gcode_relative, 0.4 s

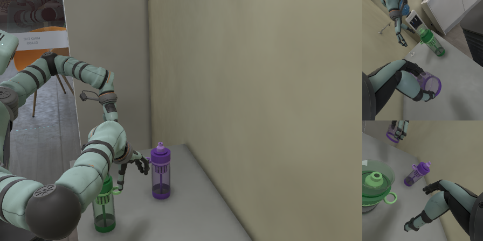R 449 -148 1006, 0 0 -100, 78 63 0, 81, tips 13 -10 103, 18 89 104, 4 90 105. L 434 156 995, 0 0 -100, -18 98 0, 44, tips 12 -11 105, 18 -68 105, 3 -68 105. Base. Camera 302 -1028 1606, 28 86 -43, 95 -31 1

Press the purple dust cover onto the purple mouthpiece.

T1 G91 G1 X0.1 Y-0.4 Z-0.1
T2 G91 G1 X57.4 Y-56.5 Z49.2 A0.2 B-0.3 C2.5 S29.5
